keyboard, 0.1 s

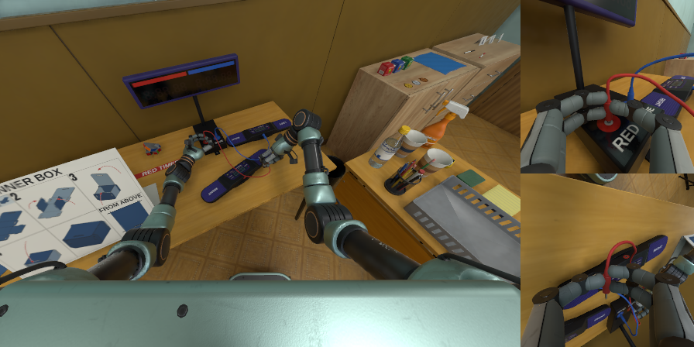R 25 564 439, -54 84 -8, -69 -50 -52, 3, tips 0 -11 128, 12 9 130, -12 9 131. L -264 582 622, 30 1 96, 95 8 -30, 2, tips 0 11 129, 12 -8 130, -12 -8 131. Base. Head 0 55. Camera 650, 0 82 57, 100 0 0

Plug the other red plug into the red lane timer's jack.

R> x3 L> d1 f3 x2
